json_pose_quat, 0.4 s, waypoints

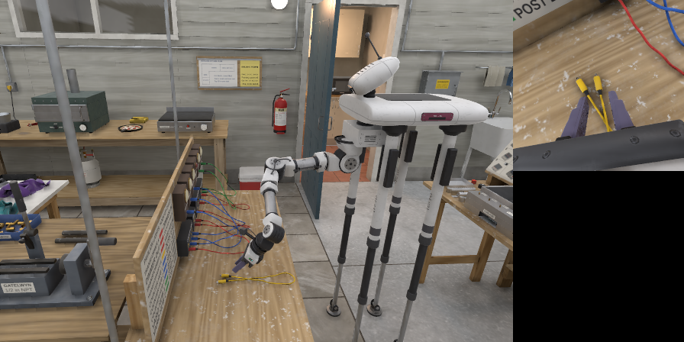R 780 357 64, 61 -16 -77, -28 -96 -2, 32. Base. Camera 806 1383 889, -9 -92 -37, -100 9 1
{"arm": {"position": [0.780, 0.357, 0.064], "rotation": [0.038, 0.932, -0.137, 0.334], "gripper": 0.032}, "base": [0.000, 0.000, 0.000]}

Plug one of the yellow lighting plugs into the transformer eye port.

{"arm": {"position": [0.822, 0.343, 0.020], "rotation": [0.013, 0.938, -0.073, 0.339], "gripper": 0.028}}
